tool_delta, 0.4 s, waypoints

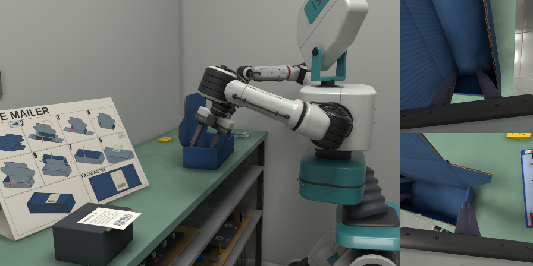R 87 303 1521, -40 90 -20, 19 29 94, 0. L -11 348 1274, -43 90 -1, 82 39 -41, 54. Base. Camera 1249, 0 20 98, 100 1 0

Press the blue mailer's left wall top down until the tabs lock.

R496504509498498499500 L490489469516489476501 B500500500
